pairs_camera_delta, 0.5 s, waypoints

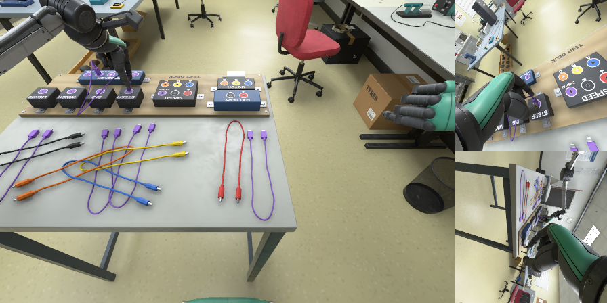R 342 -78 409, -21 -26 94, -97 20 -16, 12, tips 15 27 124, 15 66 125, 7 43 74, -10 40 66, -21 39 60. L -281 -205 574, -1 64 77, 15 76 -63, 10, tips 15 -29 124, 15 -64 125, 6 -44 74, -10 -40 66, -21 -39 60. Base. Head 0 40. Camera 399, 0 -64 -77

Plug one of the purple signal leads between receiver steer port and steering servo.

R: position x=+0 y=+0 z=+0 thumb thumb_x=+0 thumb_y=+0 thumb_z=+0 index index_x=+0 index_y=+0 index_z=+0 middle middle_x=-1 middle_y=+0 middle_z=+0 ring ring_x=+0 ring_y=-1 ring_z=+0 little little_x=+0 little_y=+0 little_z=+0 | L: position x=-2 y=+3 z=+4 grip=+1 thumb thumb_x=+0 thumb_y=+1 thumb_z=+0 index index_x=+0 index_y=+0 index_z=+0 middle middle_x=+0 middle_y=+0 middle_z=+0 ring ring_x=+0 ring_y=+0 ring_z=+0 little little_x=+0 little_y=+0 little_z=+0 | base forward=+0 left=+0 turn_left=+0.0 | head pan=+0.2 tilt=-0.1
